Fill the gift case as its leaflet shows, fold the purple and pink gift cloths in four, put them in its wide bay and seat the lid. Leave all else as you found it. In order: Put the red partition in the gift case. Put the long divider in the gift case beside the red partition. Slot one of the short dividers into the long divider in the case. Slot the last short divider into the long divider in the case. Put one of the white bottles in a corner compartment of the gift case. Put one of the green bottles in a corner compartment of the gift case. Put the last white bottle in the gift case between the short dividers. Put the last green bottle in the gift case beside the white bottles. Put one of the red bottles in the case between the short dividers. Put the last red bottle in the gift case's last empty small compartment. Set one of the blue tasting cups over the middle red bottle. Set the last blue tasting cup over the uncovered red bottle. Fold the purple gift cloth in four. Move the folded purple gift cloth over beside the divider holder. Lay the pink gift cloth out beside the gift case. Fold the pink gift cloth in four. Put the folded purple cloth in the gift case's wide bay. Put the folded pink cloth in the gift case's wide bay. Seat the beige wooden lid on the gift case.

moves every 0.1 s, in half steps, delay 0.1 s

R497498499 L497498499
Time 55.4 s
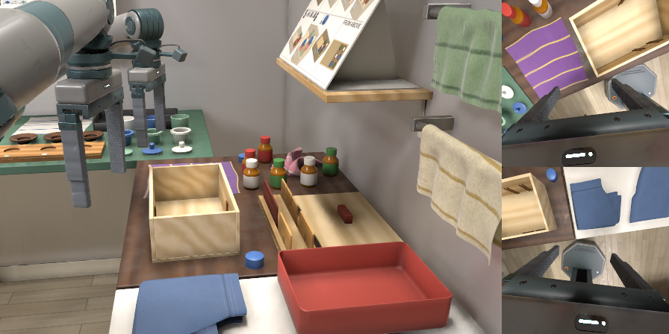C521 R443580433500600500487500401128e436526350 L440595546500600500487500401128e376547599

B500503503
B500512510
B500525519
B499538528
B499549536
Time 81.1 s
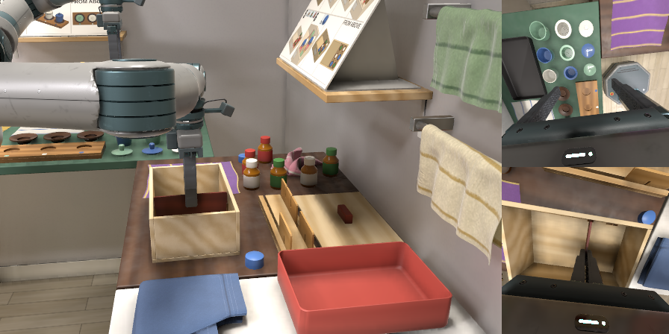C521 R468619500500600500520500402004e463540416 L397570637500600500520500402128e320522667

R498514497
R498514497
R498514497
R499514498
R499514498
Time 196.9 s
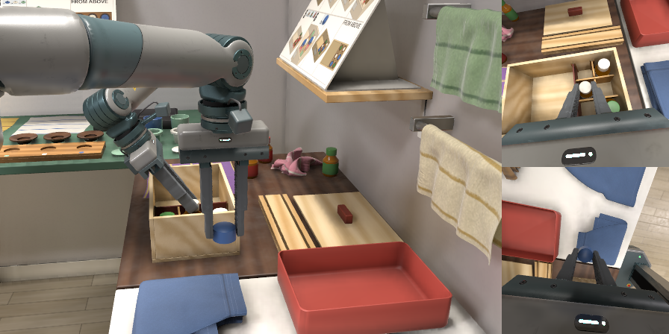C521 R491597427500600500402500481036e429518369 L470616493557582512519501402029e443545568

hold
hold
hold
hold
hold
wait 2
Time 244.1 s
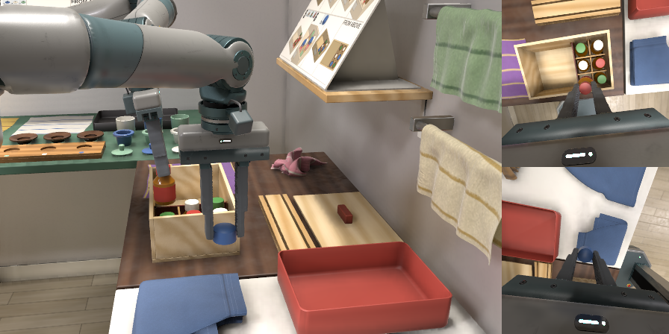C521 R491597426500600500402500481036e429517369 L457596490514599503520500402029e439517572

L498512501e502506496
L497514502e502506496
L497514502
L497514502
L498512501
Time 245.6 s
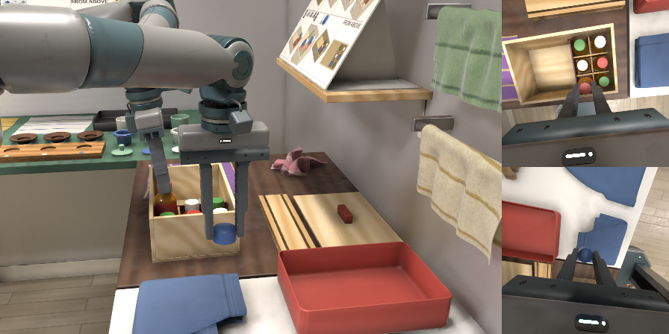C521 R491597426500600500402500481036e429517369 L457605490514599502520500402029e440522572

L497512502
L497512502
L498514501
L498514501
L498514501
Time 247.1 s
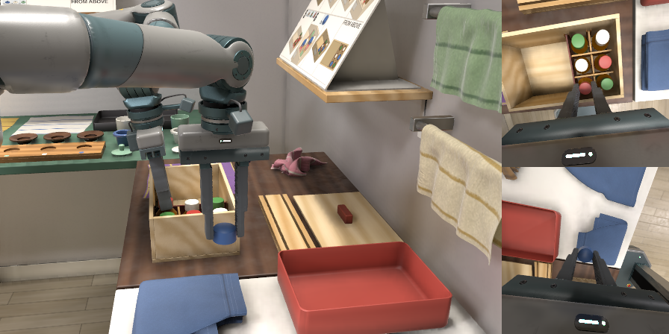C521 R491597426500600500402500481036e429517369 L457614490514599502520500402029e441528571

L497512502
L497512502
L498510501
hold
L498498501
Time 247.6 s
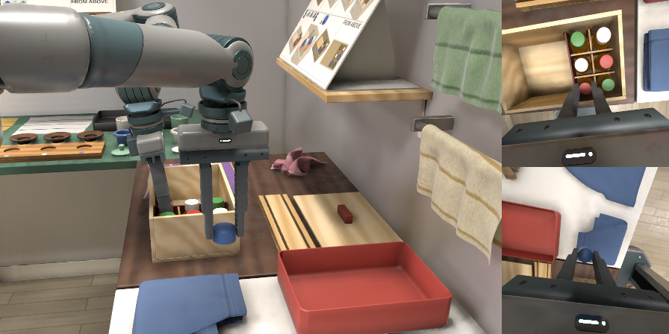C521 R491597426500600500402500481036e429517369 L457617490514599503520500402029e442530571

hold
hold
hold
hold
hold
hold
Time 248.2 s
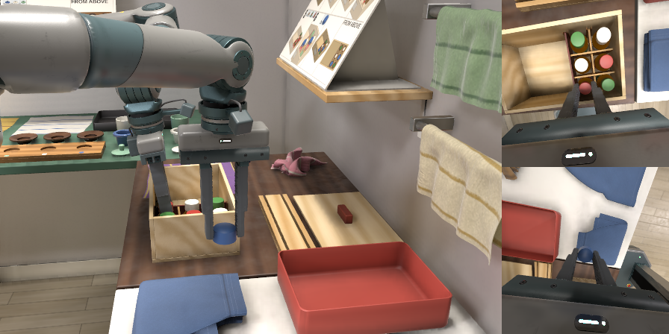C521 R491597426500600500402500481036e429517369 L457617490514599503520500402029e442530571

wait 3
L498496501500500500510
L498492501500500500505
L498482501
L498468501
L497458502
L497452502
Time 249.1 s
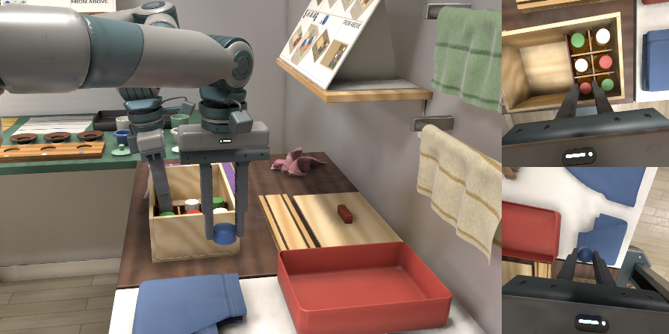C521 R491597426500600500402500481036e429517369 L457615490514599503520500402034e441529571

L497454502
L498462501500500500503
L497474502
hold
hold
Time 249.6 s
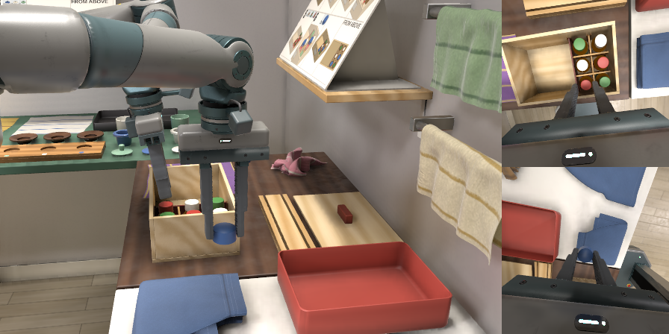C521 R491597426500600500402500481036e429517369 L457607490514599503520500402037e441525572

hold
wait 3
L500498512
L503498524
L510496550499500503500
L516496575498500504504
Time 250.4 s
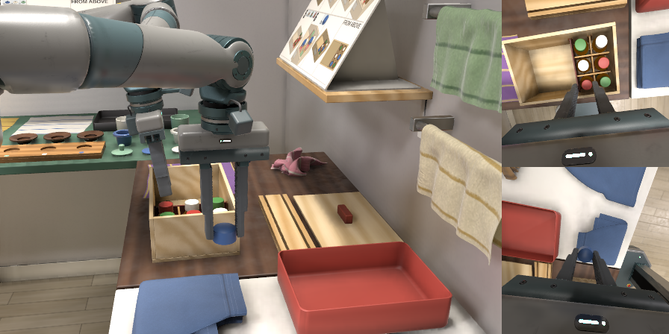C521 R491597426500600500402500481036e429517369 L457606491514599503520500402037e440524573

L522496599497500507500e485506592
L526496616498500508506e478502604
L530496626498500508500e473506607
R497498502 L529496628500500507500
R494498506 L530496630500500507500
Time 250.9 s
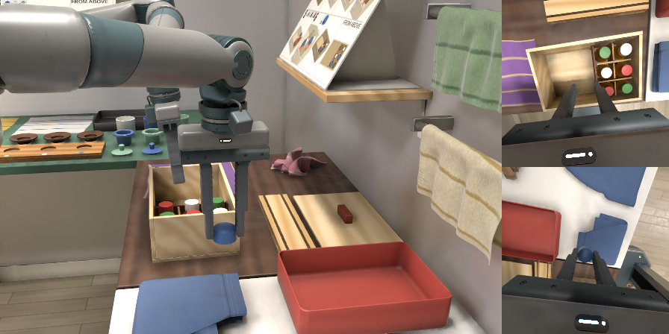C521 R491597427500600500402500481036e429517369 L462606510510600501520499402043e437525591

R492498514 L528496631500500507505
R486500530 L530496630498500508500
R482504547 L530496630498500508500
R477506564 L530496630500500507500e459510581
R471508577 L533498631500500507500e459508573
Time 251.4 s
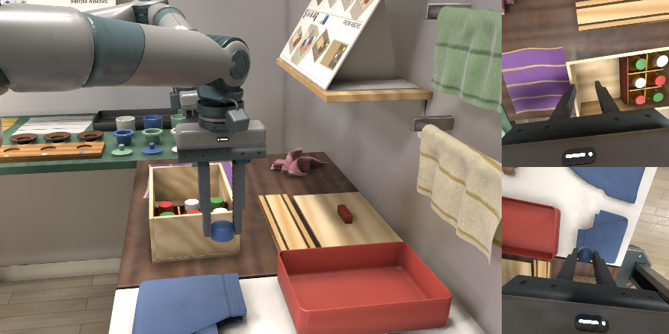C521 R490598430500600500402500481036e430517370 L468605535504600500519499402048e430528611

R468508584 L534502630e461508565
R464510586 L536508629500500504503
R467510587 L537514626
R466508588e539484554 L538520625
R466508588e539482558 L539522626
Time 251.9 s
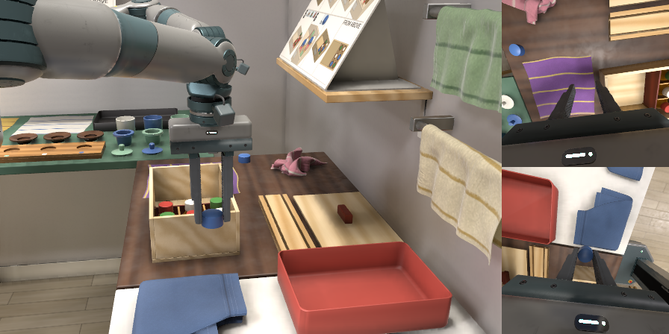C521 R484600446500600500402500481036e437514377 L476606560500600500519500402051e421530625

R466508588 L539524626
R464510586 L541522625
R466510585 L541524625
R468510581 L541524625e480522524
R470510576 L540524624e486518516
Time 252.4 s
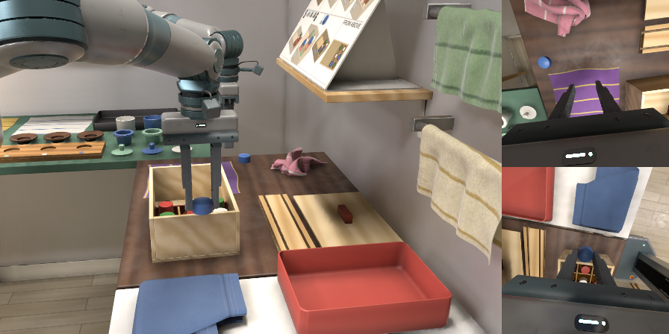C521 R478602463500600500402500481036e444511389 L485611585500600500519500402051e415535634

R475512565e529494557 L538526616
R478516552 L533532605
R484516538 L528538586
R486518530 L520548570
R489518521 L514552553
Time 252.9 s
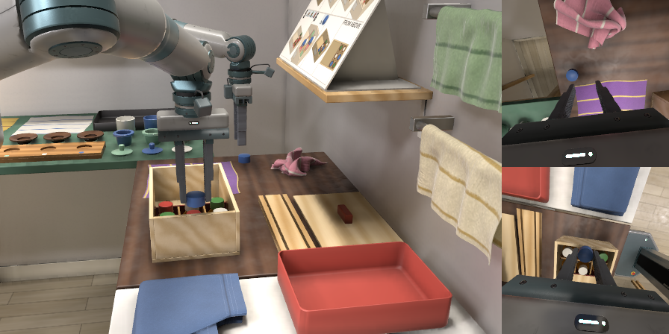C521 R474605476500600500402500481036e449510399 L492617607500600499519500402051e413538637

R492516517 L511548540
R493512511 L508538528
R494508509 L505524518
L501514509
hold
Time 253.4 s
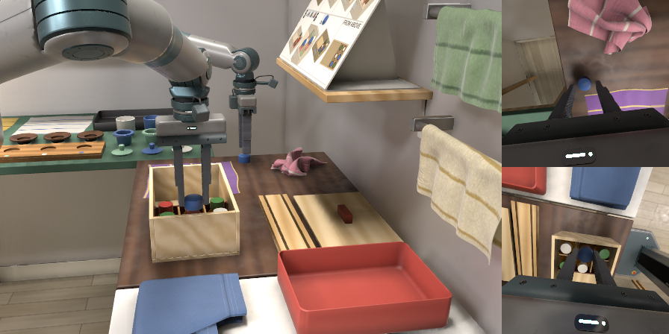C521 R473608479500600500402500481036e452511402 L495626615500600500519500402051e413544637

L498500501
hold
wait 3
L501496497
hold
hold
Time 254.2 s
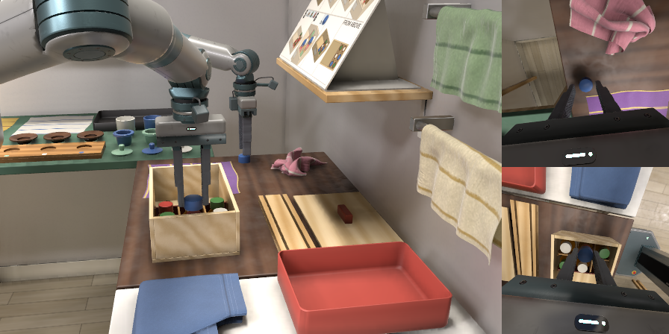C521 R472608480500600500402500481036e452511402 L495627616500600500519500402051e413545637

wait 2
R497500499
R497502499499500498500
R497506499
R497508499
R498510501 L497498499
R498510501
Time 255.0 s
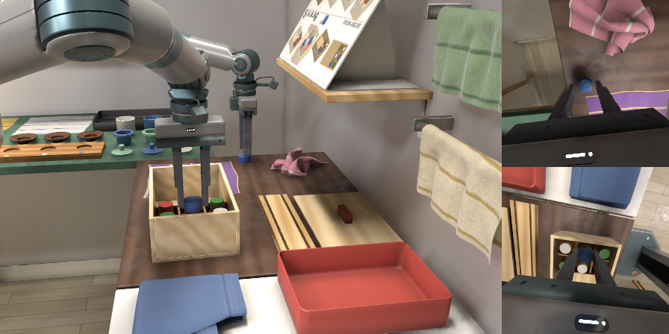C521 R472609480500600500402500481036e452511403 L496627616500600500519500402051e414545637

R498510501
R499508498
R499508498
R499506498
R497508499
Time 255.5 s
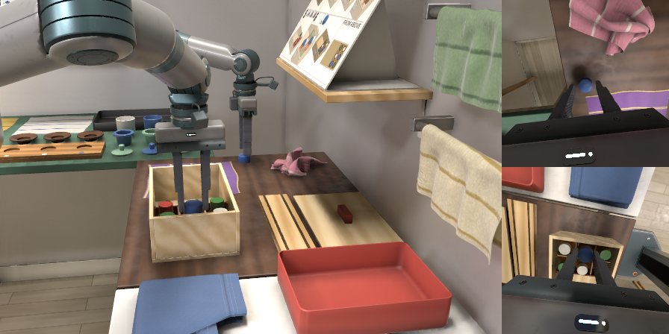C521 R472612480500600500402500481036e453513403 L496627616500600500519500402051e414545637

R497506499
R497508499
R497506499
R497508499
R498508501
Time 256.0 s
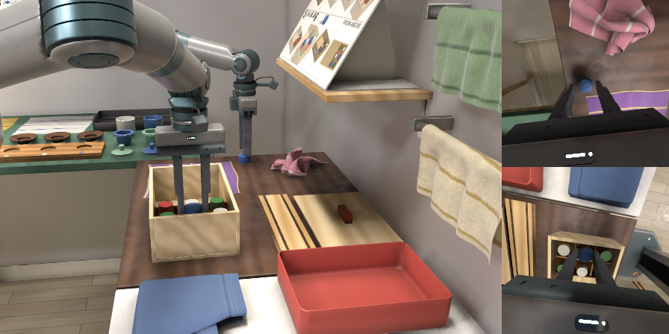C521 R472613480500600500402500481036e453514403 L495627616500600500519500402051e414545637

R500508500
R499506498
R499506498
R497506499
R497506499
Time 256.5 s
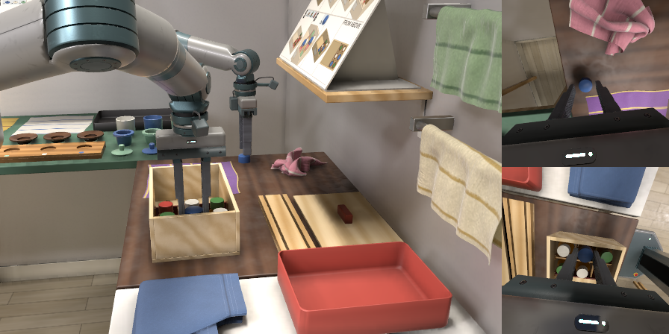C521 R472615480500600500402500481036e453515403 L496627616500600500519500402051e414545637

R497506499
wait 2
R499502498
R499506498
R499510498
R499514498
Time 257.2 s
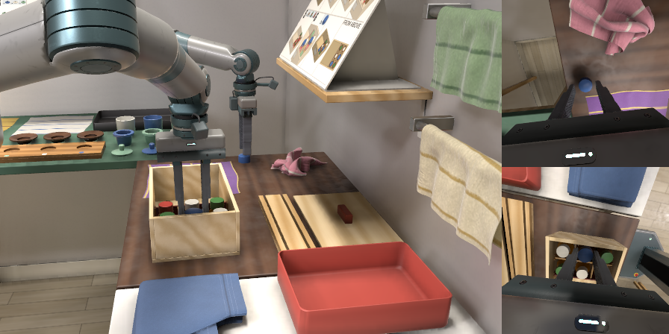C521 R472616480500600500402500481036e454515404 L495627616500600500519500402051e414545637

hold
hold
R499516498
hold
hold
hold
hold
R499514498
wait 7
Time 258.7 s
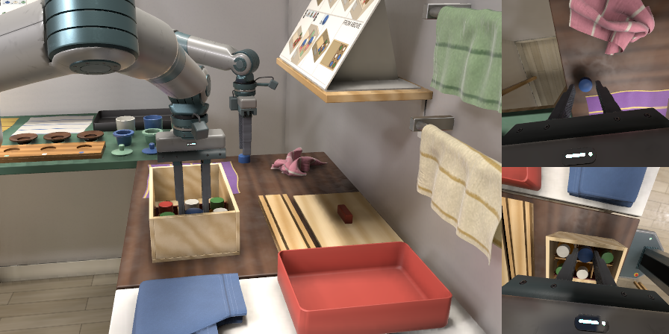C521 R472616480500600500402500481036e454516404 L495627616500600500519500402051e414545636

R499504498
R498508497
R498506497 L499498498
R496500498
R497496499
R499492498
R499490498
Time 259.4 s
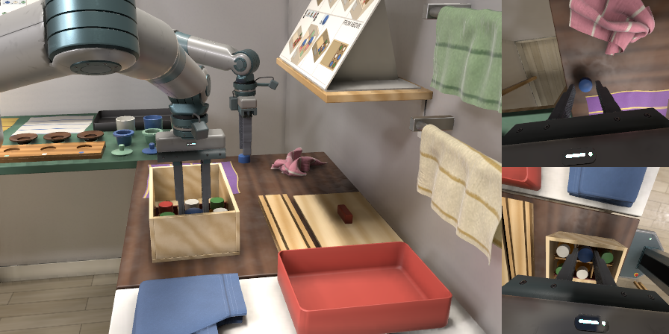C521 R472616480500600500402500481036e454515403 L495627616500600500519500402051e414545637

R497488499
hold
hold
hold
hold
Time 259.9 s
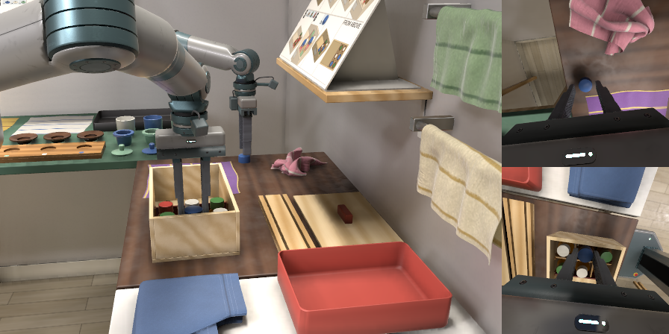C521 R472615480500600500402500481036e453515403 L495627616500600500519500402051e414544637

hold
hold
hold
hold
hold
hold
hold
hold
hold
hold
hold
hold
hold
hold
R498498501
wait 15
R499494498
R499490498
R499486498
R497486499
R497486499
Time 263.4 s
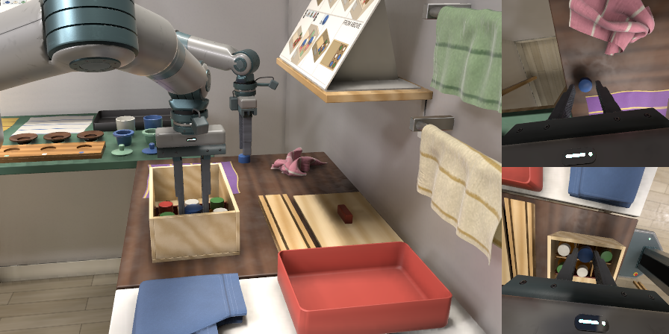C521 R472614480500600500402500481036e453514403 L495627616500600500519500402051e414545637

R497488499
R499490498
hold
R499496498
hold
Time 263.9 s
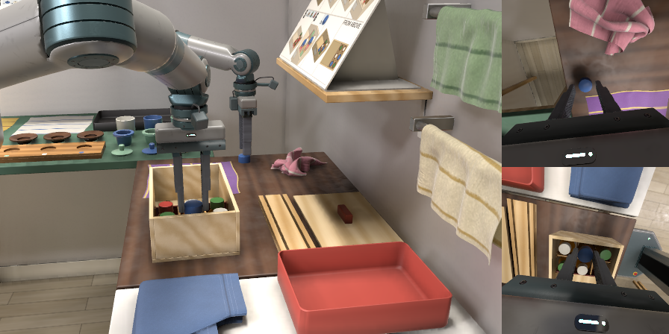C521 R472612480500600500402500481036e453513403 L495627616500600500519500402051e414545637

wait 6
R497500499500500500490
R497502499
R497506499
R497510499
R497512499
R499514498
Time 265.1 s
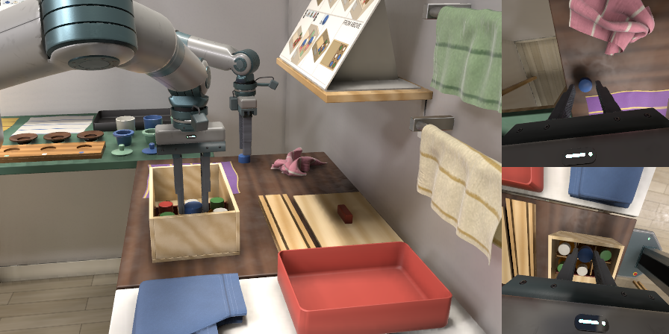C521 R472613480500600500402500481036e453514403 L495627616500600500519500402051e414545637

R499512498
R497512499
R497510499
R497508499
R497504499502498499500
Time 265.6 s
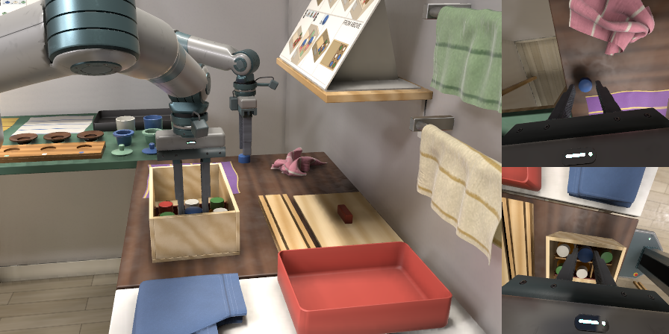C521 R472615480500600500402500481036e454515403 L495627616500600500519500402051e414545637

hold
hold
R500500500500500500500
hold
hold
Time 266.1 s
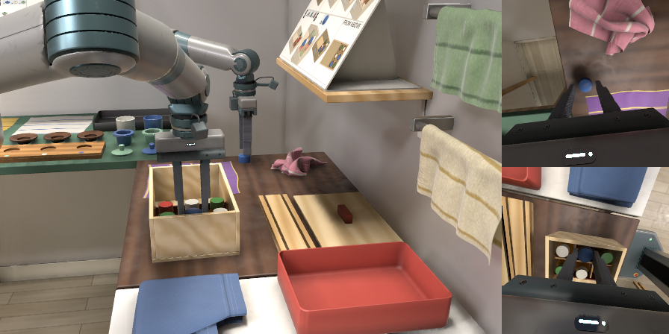C521 R472616480500600500402500480036e454516403 L495627616500600500519500402051e414545637

hold
R497502499
R497508499
R497514499
R497520499
R499524498
R499528498
